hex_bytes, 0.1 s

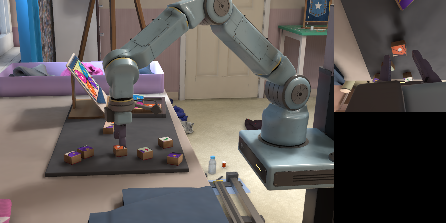R -117 424 1098, -1 100 0, -34 0 94, 44. Camera 482, 0 30 96, 100 -1 0

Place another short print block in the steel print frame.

7FB80B82E800800800633
